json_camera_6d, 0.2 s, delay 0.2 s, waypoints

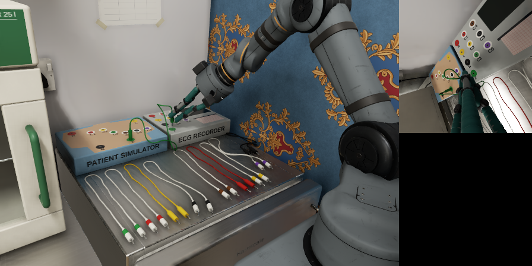R -74 -56 953, -71 50 50, 61 8 79, 13. Camera 451, 5 -91 -41
{"arm": {"position": [-0.074, -0.056, 0.953], "rotation": [-0.357, -0.861, 0.362, 0.613, 0.077, 0.786], "gripper": 0.013}}

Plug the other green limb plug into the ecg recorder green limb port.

{"arm": {"position": [-0.075, -0.048, 0.960], "rotation": [-0.357, -0.861, 0.363, 0.613, 0.077, 0.786], "gripper": 0.000}}
